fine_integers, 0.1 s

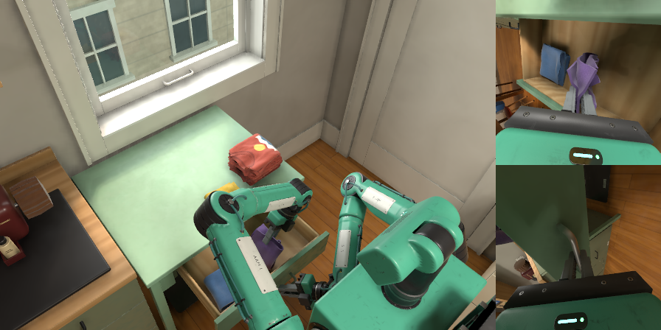R 345 9 672, 74 43 -52, -57 -1 -82, 10. L 486 -42 756, 2 54 -84, 2 -84 -54, 11. Base. Camera -13 468 1912, 52 -43 -74, -64 -77 1
34478,935,67238,-16947,13291,-4520,982,48590,-4175,75606,-25652,-211,-328,1093,0,0,0

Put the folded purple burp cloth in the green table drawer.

34460,877,67257,-16902,13309,-4491,20,48563,-5632,74722,-25730,-242,-427,616,-8,1,-1
